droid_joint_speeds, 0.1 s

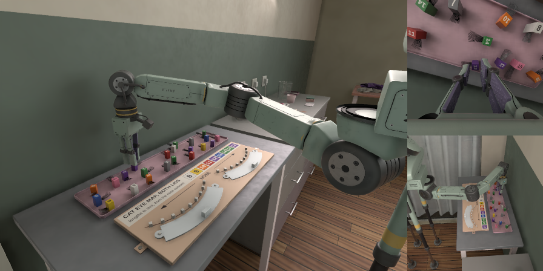R joints 23 98 -83 72 -84 100 -150, 822 137 43, -1 -1 -100, -33 94 0, 23. Torso joints 556. Base. Camera 243 509 391, 56 -74 -38, -79 -61 1

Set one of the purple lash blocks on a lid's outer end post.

[0.01, -0.05, -0.02, 0.02, -0.01, -0.06, 0.03, 0.81, 0.000, 0.000, 0.000, 0.00]
